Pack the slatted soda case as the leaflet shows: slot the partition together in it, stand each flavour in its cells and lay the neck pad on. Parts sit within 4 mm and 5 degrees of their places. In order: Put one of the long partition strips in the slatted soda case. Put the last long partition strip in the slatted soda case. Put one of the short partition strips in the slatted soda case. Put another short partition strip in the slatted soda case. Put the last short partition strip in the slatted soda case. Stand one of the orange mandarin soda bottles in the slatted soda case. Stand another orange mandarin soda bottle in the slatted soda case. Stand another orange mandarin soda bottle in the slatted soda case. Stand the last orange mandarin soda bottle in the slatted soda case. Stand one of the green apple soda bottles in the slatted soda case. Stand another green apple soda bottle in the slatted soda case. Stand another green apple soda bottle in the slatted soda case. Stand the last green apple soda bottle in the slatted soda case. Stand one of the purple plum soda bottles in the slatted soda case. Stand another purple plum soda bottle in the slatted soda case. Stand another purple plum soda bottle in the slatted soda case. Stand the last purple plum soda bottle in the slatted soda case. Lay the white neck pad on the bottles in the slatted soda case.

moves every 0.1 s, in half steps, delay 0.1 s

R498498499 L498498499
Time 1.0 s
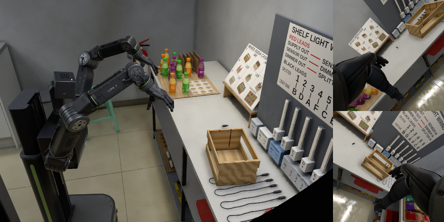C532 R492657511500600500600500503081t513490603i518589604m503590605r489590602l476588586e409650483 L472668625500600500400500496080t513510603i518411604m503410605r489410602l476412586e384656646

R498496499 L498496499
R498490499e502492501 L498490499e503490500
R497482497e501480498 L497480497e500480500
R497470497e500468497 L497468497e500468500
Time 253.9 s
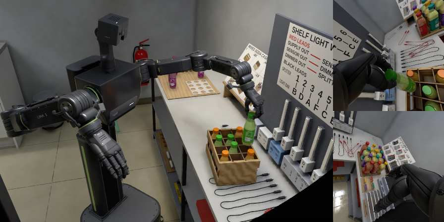C532 R461639402500600500582500443081t513490603i518589604m503590605r489590602l476588586e380627442 L594670515500600500435500576024t512481605i520445605m505444605r492465547l482465543e542639598

L499516507
L497516503
L497518503
L497522503
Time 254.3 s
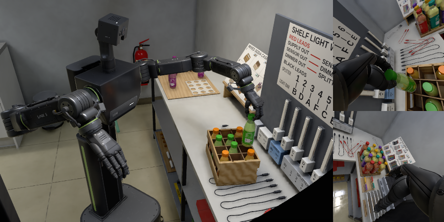C532 R461639402500600500582500443081t513490603i518589604m503590605r489590602l476588586e380627442 L594673516500600500435500576024t512481605i520445605m505444605r492465547l482465543e542640599

L497530503
L499536502
L499536502i499509497m501506498
L499530502
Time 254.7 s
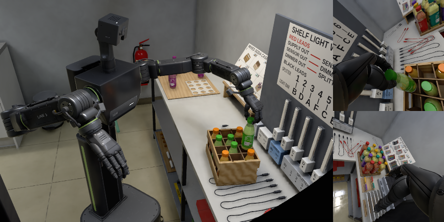C532 R461639402500600500582500443081t513490603i518589604m503590605r489590602l476588586e380627442 L594679516500600500435500576024t512481605i520445605m505444605r492465547l482465543e542643599

L497516503
L497506503
hold
hold
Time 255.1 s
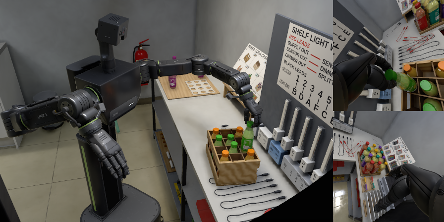C532 R461639402500600500582500443081t513490603i518589604m503590605r489590602l476588586e380627442 L594682516500600500435500576024t512481605i520445605m506444605r492465547l482465543e542644600

hold
L497524503
L497554503e503516497
L497584503
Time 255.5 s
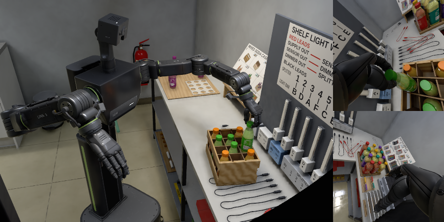C532 R461639402500600500582500443081t513490603i518589604m503590605r489590602l476588586e380627442 L594684516500600500435500576024t512481605i520445605m506444605r492465547l482465543e543646600

L499598504
L499602504
L498596506t503485496i498508498m499506498
L497578503
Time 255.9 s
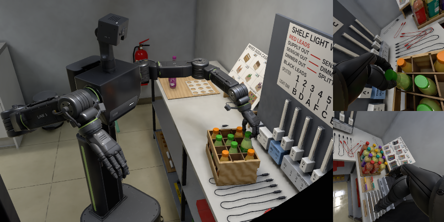C532 R461639402500600500582500443081t513490603i518589604m503590605r489590602l476588586e380627442 L594701516500600500435500576024t512481605i520445605m506444605r492465547l482465543e543652600

L497556503
L496532502
hold
hold
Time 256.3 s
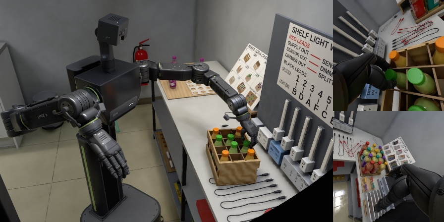C532 R461639402500600500582500443081t513490603i518589604m503590605r489590602l476588586e380627442 L594711516500600500435500576024t513481604i519444606m505444605r492465547l482465543e543656599

hold
hold
Lt500489498i499507498m500505499
Lt500496500i500502500m500502500
L499498502t500501500i500499500m500499500
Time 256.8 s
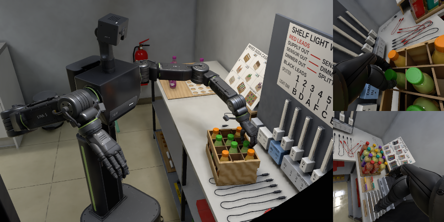C532 R461639402500600500582500443081t513490603i518589604m503590605r489590602l476588586e380627442 L594711516500600500435500576024t512481605i519445605m505444605r492465547l482465543e543656599

L499492502t501501500i500498500m500498500
L500472503t501501500i500498500m500498500
L498450509501502498500t500502500i500497500m500497500
L498440534501508498500t500505500i500493500m500494500r500500501l500500501e499470533
